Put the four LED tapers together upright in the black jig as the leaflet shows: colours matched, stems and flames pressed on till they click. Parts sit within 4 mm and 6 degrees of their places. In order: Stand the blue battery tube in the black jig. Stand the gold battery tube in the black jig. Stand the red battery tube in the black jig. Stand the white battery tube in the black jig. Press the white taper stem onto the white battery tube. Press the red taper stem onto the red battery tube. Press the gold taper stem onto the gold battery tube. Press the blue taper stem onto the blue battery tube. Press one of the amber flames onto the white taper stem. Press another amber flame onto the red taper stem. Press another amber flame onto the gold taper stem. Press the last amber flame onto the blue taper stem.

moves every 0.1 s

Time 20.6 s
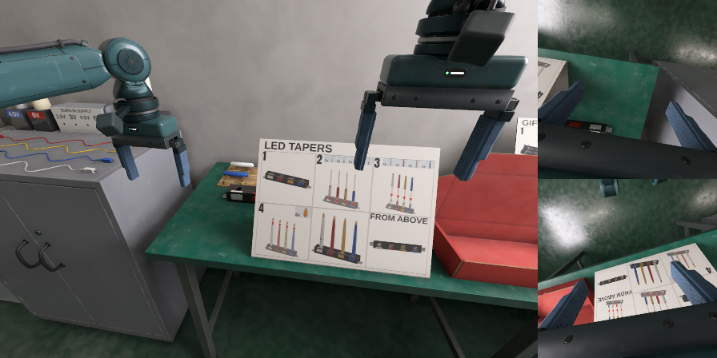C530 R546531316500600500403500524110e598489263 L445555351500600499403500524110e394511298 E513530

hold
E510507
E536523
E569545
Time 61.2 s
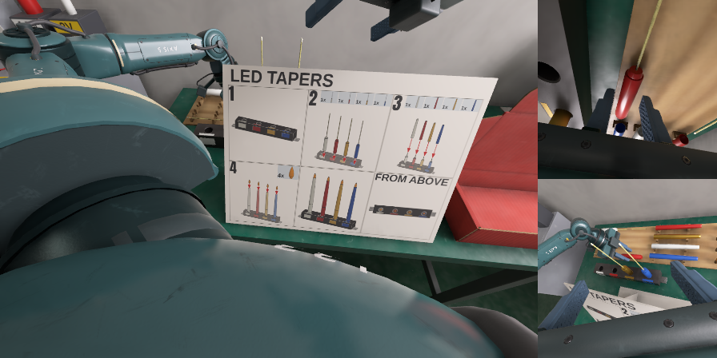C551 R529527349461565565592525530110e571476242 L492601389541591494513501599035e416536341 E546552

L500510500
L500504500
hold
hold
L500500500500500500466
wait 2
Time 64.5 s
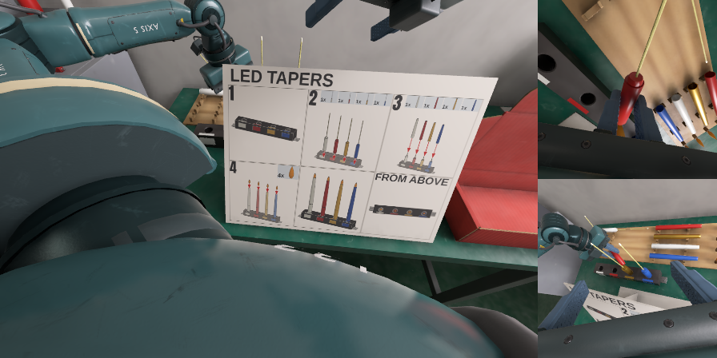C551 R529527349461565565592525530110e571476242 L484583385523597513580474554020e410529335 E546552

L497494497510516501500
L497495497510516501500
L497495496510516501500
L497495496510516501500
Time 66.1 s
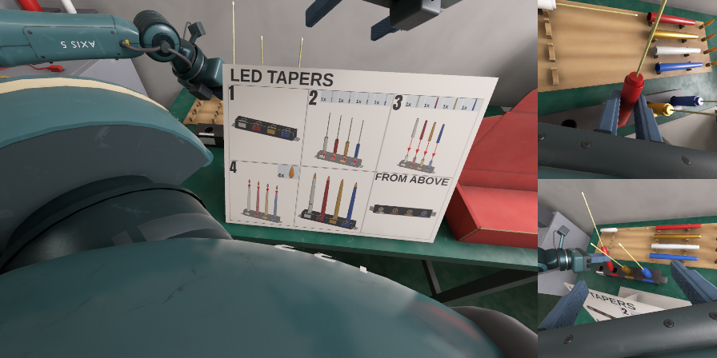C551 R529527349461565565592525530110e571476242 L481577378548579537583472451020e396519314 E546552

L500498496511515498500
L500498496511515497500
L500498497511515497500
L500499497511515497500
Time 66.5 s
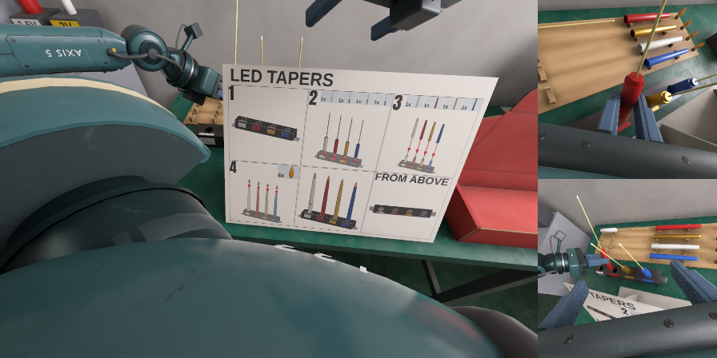C551 R529527349461565565592525530110e571476242 L481576377560571537569478431020e393520308 E546552

L500498496511515496500
L500498496511516495500
L500498496510516495500
L500499496510515495500
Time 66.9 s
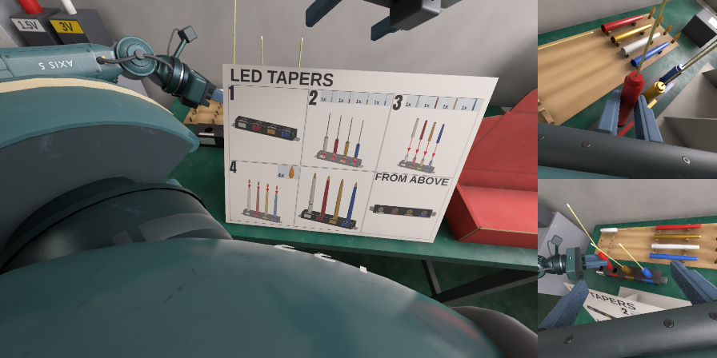C551 R529527349461565565592525530110e571476242 L481575375573561532550485415020e391527304 E546552

L501499495510515494500
L500499495510515494500
L500498495510515494500
L500498495509514494500
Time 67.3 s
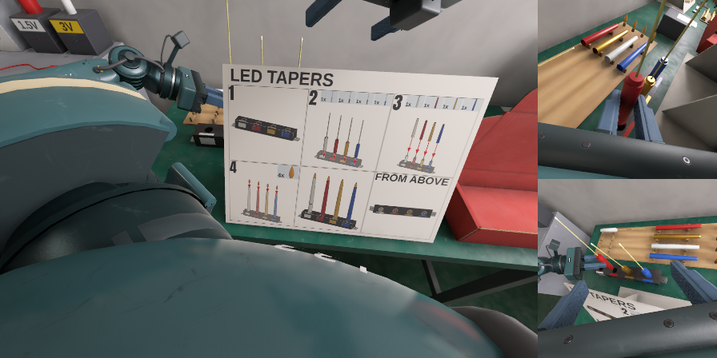C551 R529527349461565565592525530110e571476242 L481575373584549523530494405020e390539301 E546552

L500499495508512494500
L499500496505508496500
L499500497503505498500
L500500498
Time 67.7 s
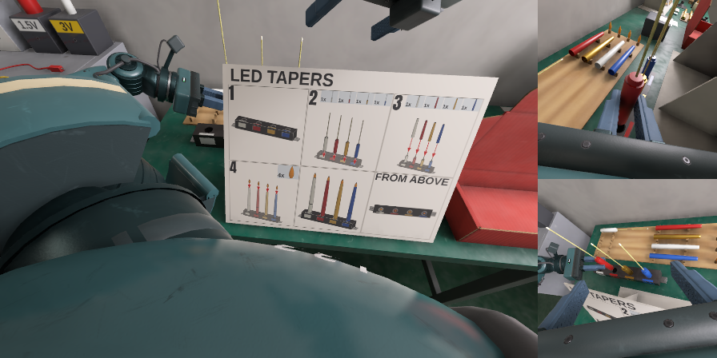C551 R529527349461565565592525530110e571476242 L481574371589543517519499402020e390545300 E546552

L500500499
hold
hold
L500505500
L499511500e501507499
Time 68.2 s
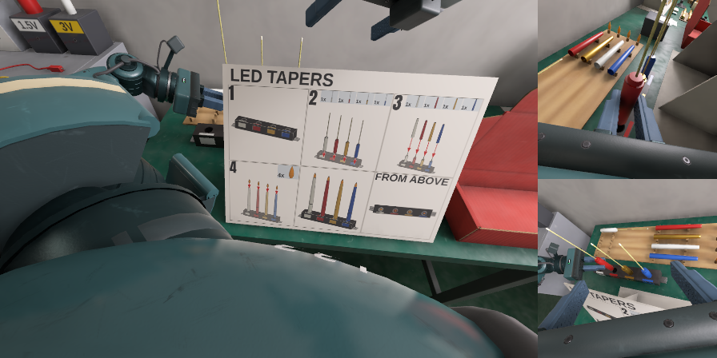C551 R529527349461565565592525530110e571476242 L481575371589543517519499402020e390545300 E546552

L499518500
L499522500
L500524500
L500523500
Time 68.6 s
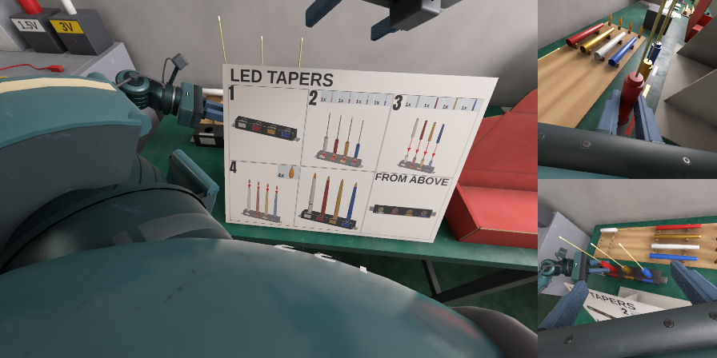C551 R529527349461565565592525530110e571476242 L481584371589543517519499402020e391548300 E546552

L500519500
L500514500
L500508500
hold
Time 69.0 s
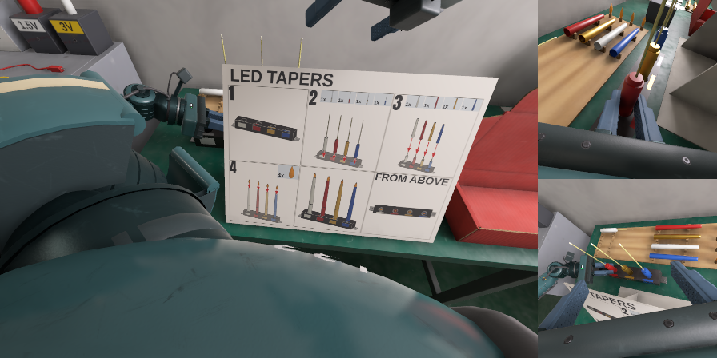C551 R529527349461565565592525530110e571476242 L481589371589543517519499402020e392550301 E546552

hold
L500501500500500500515
hold
hold
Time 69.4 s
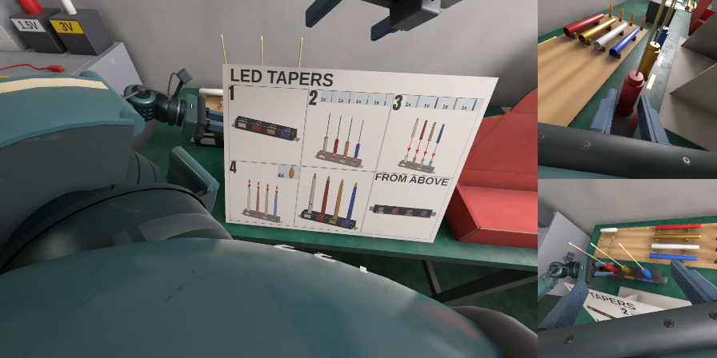C551 R529527349461565565592525530110e571476242 L481590371589543517519499402029e392550301 E546552

hold
hold
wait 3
L494499499
L489497497
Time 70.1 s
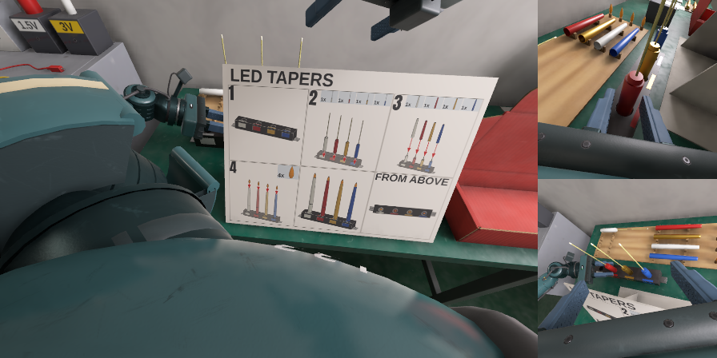C551 R529527349461565565592525530110e571476242 L480590371589543517519500402035e392550300 E546552

L484496496
L482496497500500501500
L483497502500500503500
L487498507500500506500
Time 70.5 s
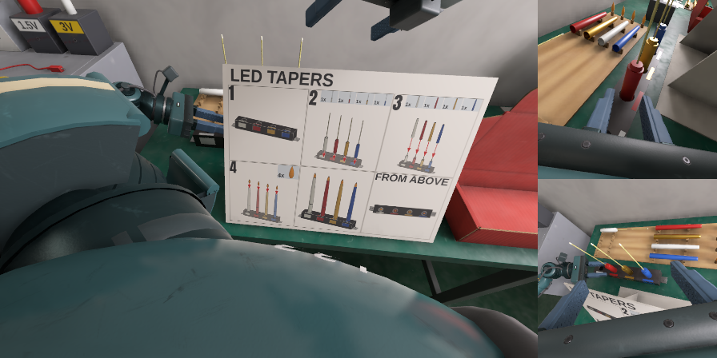C551 R529527349461565565592525530110e571476242 L474588370588544517519500402035e390549296 E546552

L491499512499501511500
L492500516498502515500e502481521
L494500518498502518500e504479525
L494501520499501519500
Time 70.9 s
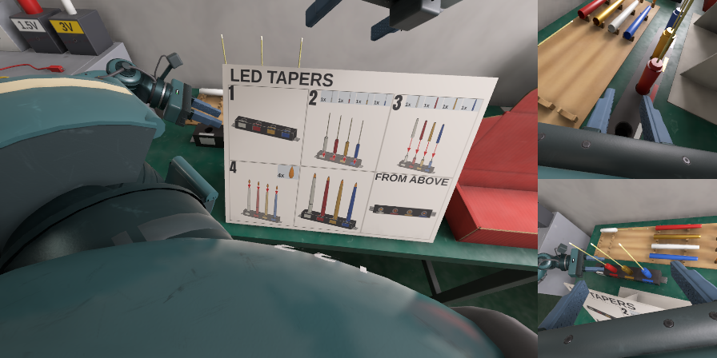C551 R529527349461565565592525530110e571476242 L469588377578561514517502401035e391542304 E546552

L495502520500501519500
L494502521501501519500
L495501522501502519500
L495501523502501519500
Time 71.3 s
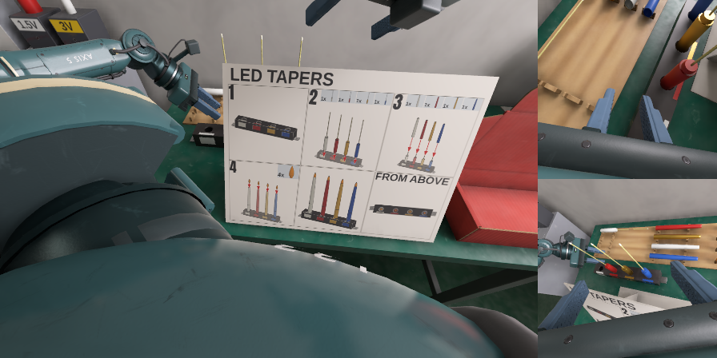C551 R529527349461565565592525530110e571476242 L467588386558580513513507401035e395534315 E546552

L495502524503501519500
L494502524503501519500
L494502524503501519500
L495502525503501519500
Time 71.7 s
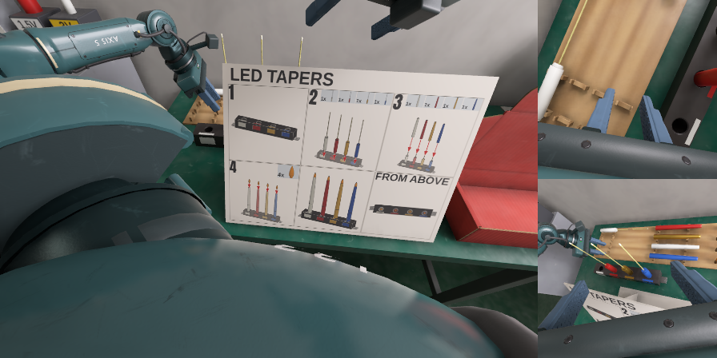C551 R529527349461565565592525530110e571476242 L465589396535592516508514401035e402532326 E546552

L495502525503500519500
L494501525503500519500
L494500524503501519500
L494500524503501519500
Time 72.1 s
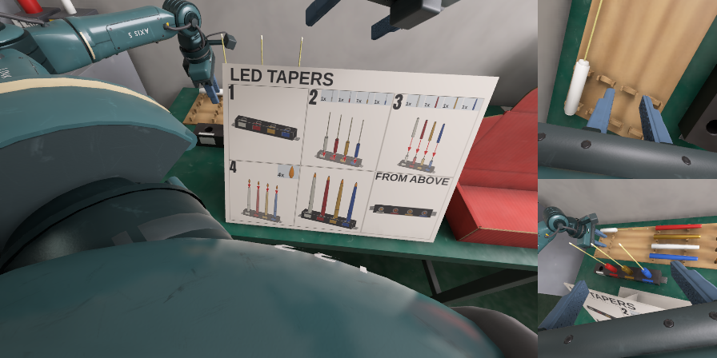C551 R529527349461565565592525530110e571476242 L462590406509598520503520402035e411533336 E546552

L494500524503501519500
L493499524503501519500
L493498523503501519500
L494497521503501519500
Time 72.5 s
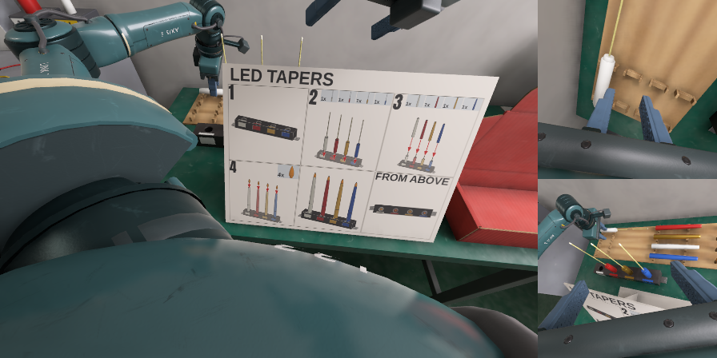C551 R529527349461565565592525530110e571476242 L460589415485596524496523403035e422535345 E546552

L494497520502501518500e526499517
L495497518500501515500
L496498515500500510500
L497499511500500506500
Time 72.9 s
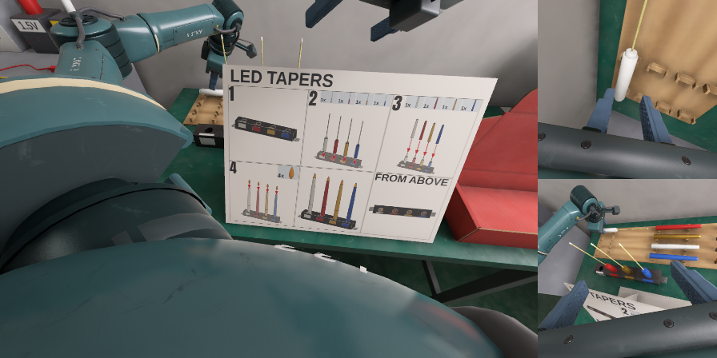C551 R529527349461565565592525530110e571476242 L458589424463589526489523403035e432535350 E546552

R500500500 L498499505500500503500
hold
L500500500
hold
L500501501
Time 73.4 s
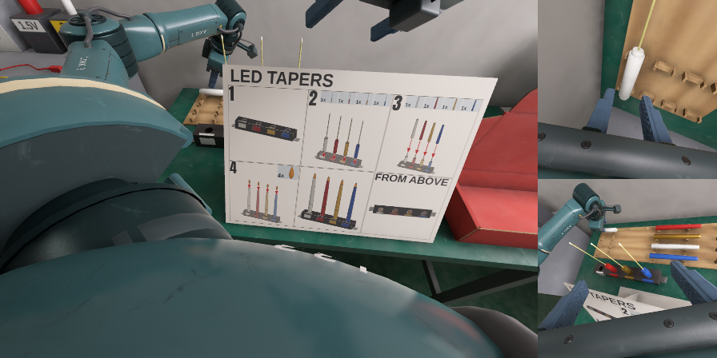C551 R529527349461565565592525530110e571476242 L457589425460588526488523403035e434535351 E546552

L500504501
L500508502
L500514503
L501519504
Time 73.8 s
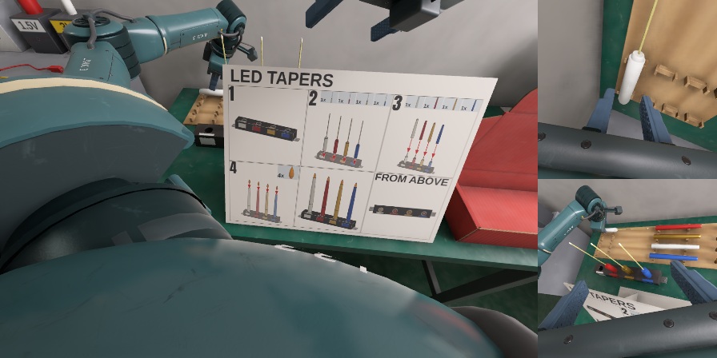C551 R529527349461565565592525530110e571476242 L457592426461588526488523403035e435536352 E546552

L501521505
L501520505500501500500
L500515504
L500510502
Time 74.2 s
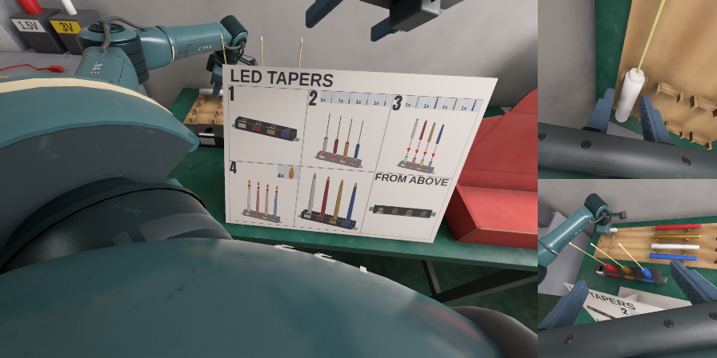C551 R529527349461565565592525530110e571476242 L457600428460588526488523403035e437539353 E546552

L501505501
hold
hold
L499500500500500500466
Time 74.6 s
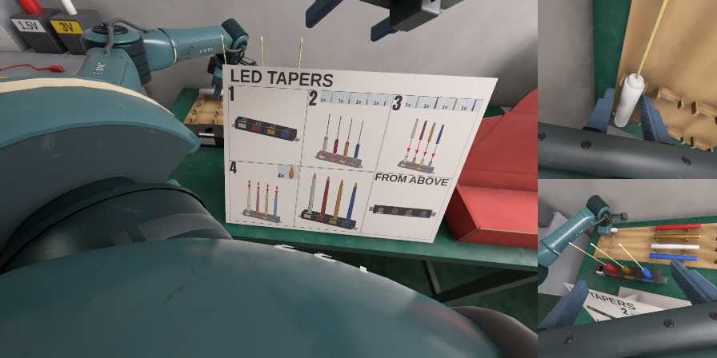C551 R529527349461565565592525530110e571476242 L458601428461588526487523403035e438539353 E546552

hold
L500500500
hold
hold
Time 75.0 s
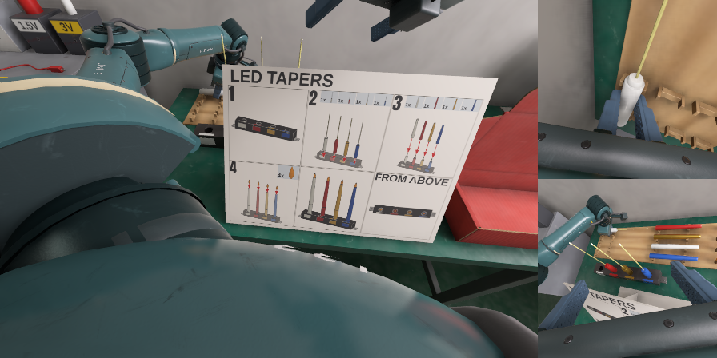C551 R529527349461565565592525530110e571476242 L458601428461588526487523403020e438539353 E546552

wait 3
L500495500
L500489500
L500484499
L501482497500500498500
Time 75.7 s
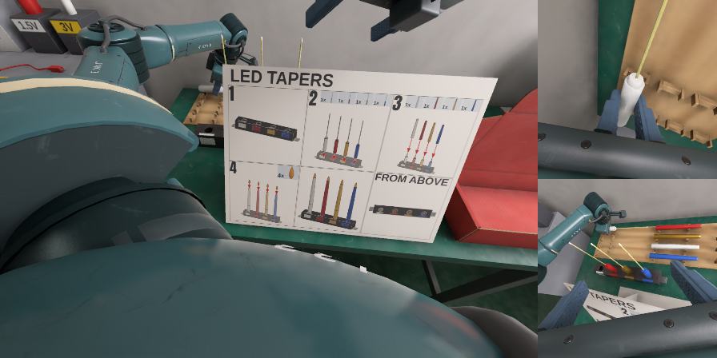C551 R529527349461565565592525530110e571476242 L458597428461588526487523404020e437538353 E546552

L501482491500500495500
L501484485500500491500
L502487481499501486500
L503489479498501483500
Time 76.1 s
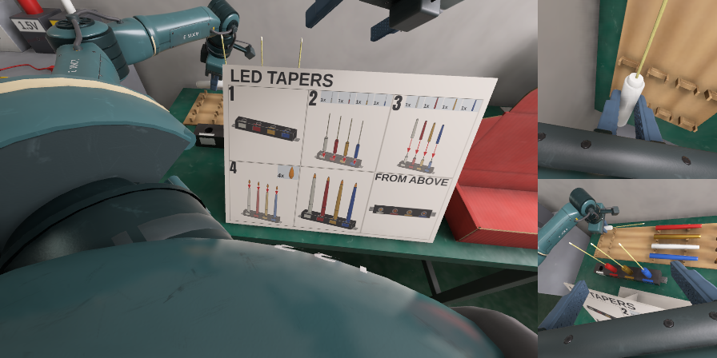C551 R529527349461565565592525530110e571476242 L458591423472592526490524404020e428535349 E546552

L503490478497501482500
L504491478497501482500
L503492477496501482500
L503492477495502482500
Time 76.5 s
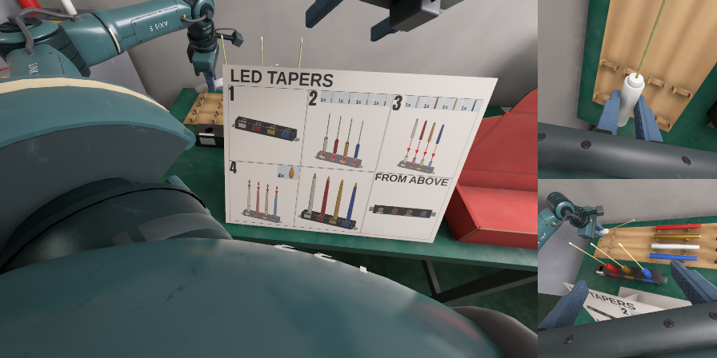C551 R529527349461565565592525530110e571476242 L460587413497597522495522403020e416534341 E546552

L502492477495502481500
L503492477496501481500
L502493478496501482500
L502493478495501482500e481501479
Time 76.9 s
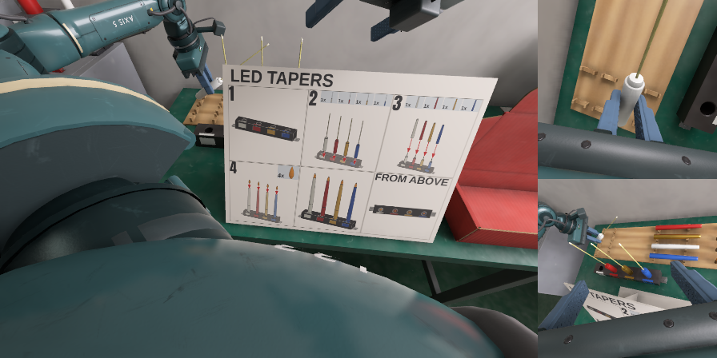C551 R529527349461565565592525530110e571476242 L461583404524596516498517401020e407532332 E546552

L502493479495501482500e482504480
L502494479496501482500
L501494479496501482500
L501494479495501482500
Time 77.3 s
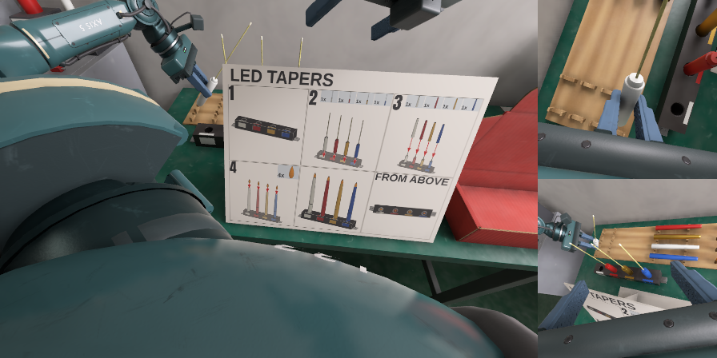C551 R529527349461565565592525530110e571476242 L461580395548587509500510401020e400533323 E546552

L502494480495502482500
L502494480495502482500
L502495480496501481500
L502495480497501481500
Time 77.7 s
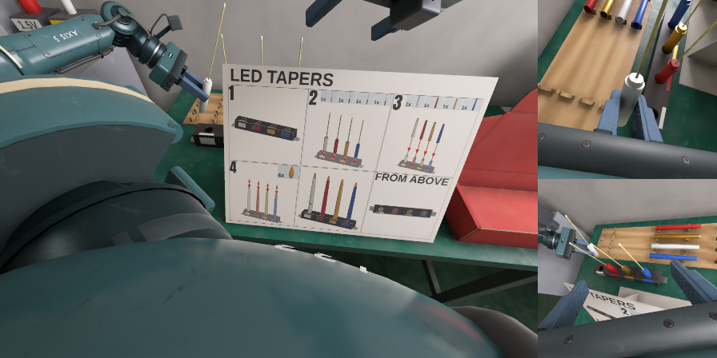C551 R529527349461565565592525530110e571476242 L462578386570572502500503400020e395535315 E546552

L502495480498501482500
L502495481498501482500
L501496482499501483500
L501497483499501486500
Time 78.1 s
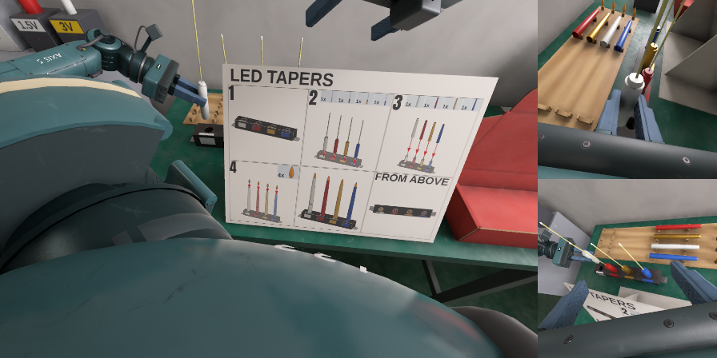C551 R529527349461565565592525530110e571476242 L463576378586551500500501400020e392540307 E546552

L500498485499501491500
L500499489499501494500
hold
L500500498
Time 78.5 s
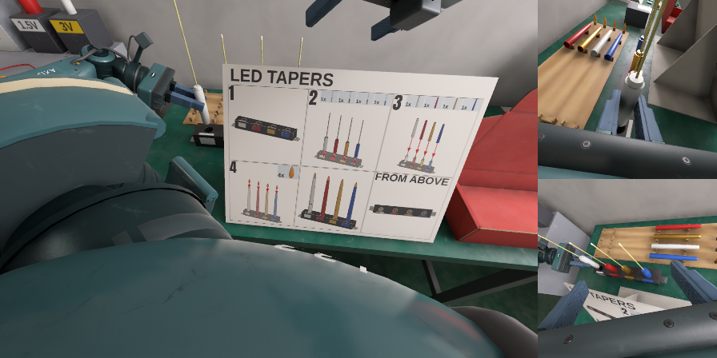C551 R529527349461565565592525530110e571476242 L463575373591542499499500400020e391542303 E546552

hold
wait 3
L500505500e501505501
L500511500
L500517500
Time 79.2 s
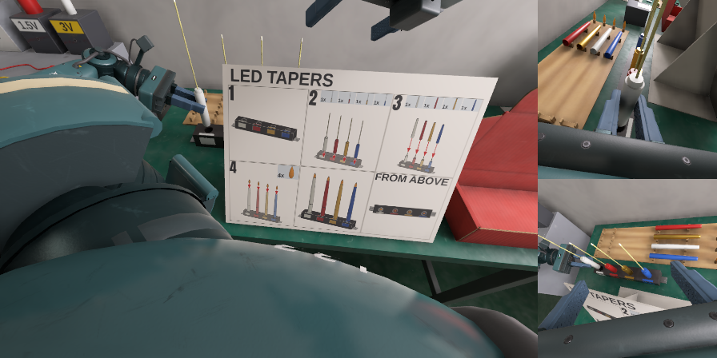C551 R529527349461565565592525530110e571476242 L463577373590543498499500400020e391544303 E546552

L500521500
L500523500
L500523501
L500519500
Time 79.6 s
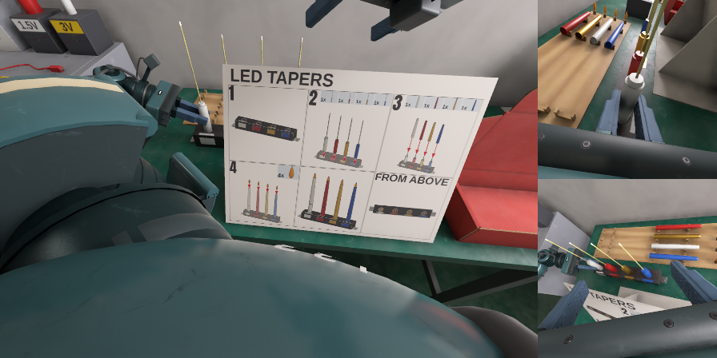C551 R529527349461565565592525530110e571476242 L463586373591542499499500400020e392545304 E546552

L500514500
L500507500
hold
hold
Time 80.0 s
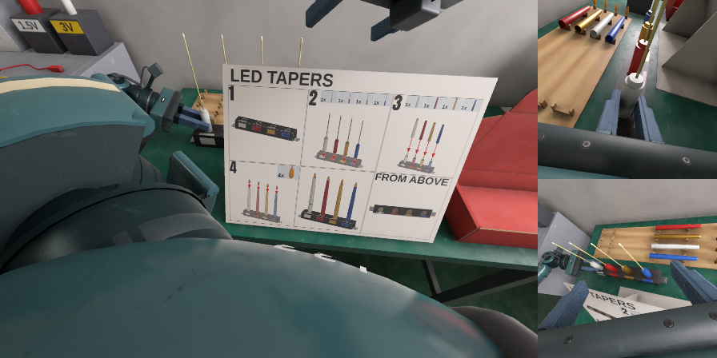C551 R529527349461565565592525530110e571476242 L463590373591542499499500400020e392546305 E546552

L500501500500500500515
hold
hold
hold
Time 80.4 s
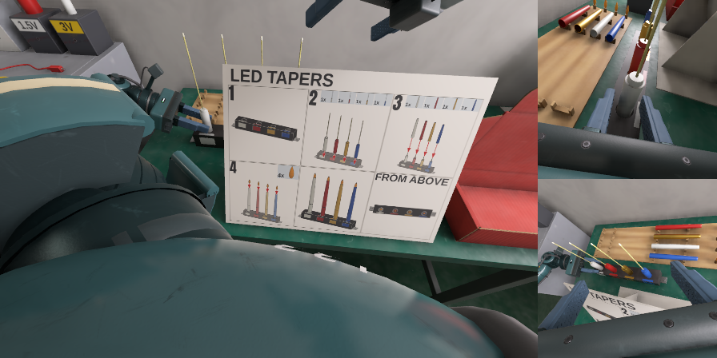C551 R529527349461565565592525530110e571476242 L463590373591542499499500400035e392546305 E546552

hold
hold
L496499500
L490497500
L483495500
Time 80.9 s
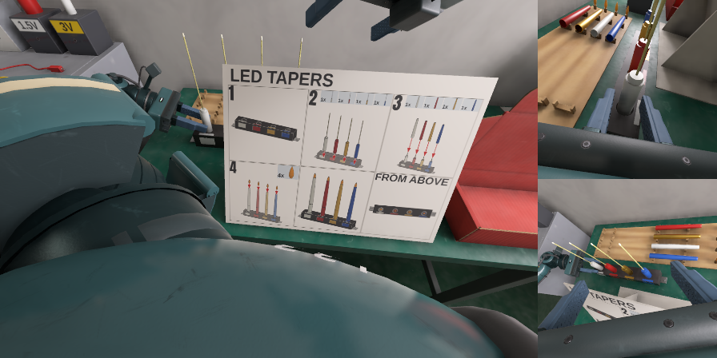C551 R529527349461565565592525530110e571476242 L461589373591542499499500400035e392546304 E546552

L478491500
L478484500
L482479500
L489481500
